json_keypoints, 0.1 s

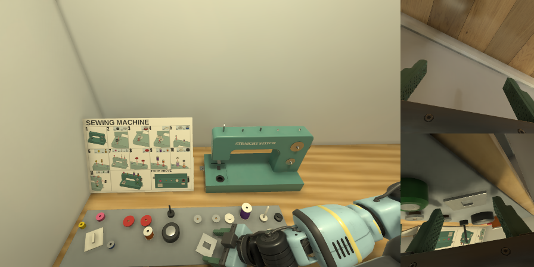R 355 -116 800, 47 53 -70, -75 66 -1, 71. L 46 355 372, 3 12 -99, -100 1 -3, 110. Base. Head -15 38. Camera 159 -23 1397, 76 -21 -61, -26 -96 0
{"right": {"points": [298.2, -180.2, 884.1, 389.0, -146.0, 800.1, 320.3, -86.2, 799.6]}, "left": {"points": [42.4, 341.2, 491.2, -19.1, 355.6, 370.2, 110.8, 354.7, 373.9]}, "base": [0.0, 0.0, 0.000], "head": [-0.267, 0.656]}

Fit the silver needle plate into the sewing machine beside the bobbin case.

{"right": {"points": [298.2, -180.1, 878.2, 389.0, -146.1, 794.0, 320.3, -86.2, 793.6]}, "base": [-0.2, -0.1, 0.000]}
